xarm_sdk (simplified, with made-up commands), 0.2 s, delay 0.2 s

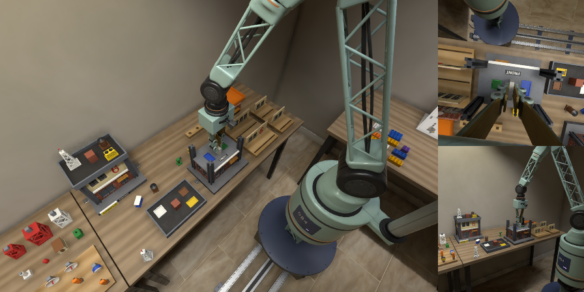R 322 -451 139, 0 0 -100, 98 19 0, 11. Base. Camera 640 36 930, -33 -49 -80, -83 55 1
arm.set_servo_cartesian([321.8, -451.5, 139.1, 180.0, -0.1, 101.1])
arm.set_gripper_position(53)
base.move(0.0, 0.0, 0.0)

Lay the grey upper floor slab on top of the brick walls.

arm.set_servo_cartesian([321.8, -451.5, 132.5, 179.9, 0.0, 101.0])
arm.set_gripper_position(0)
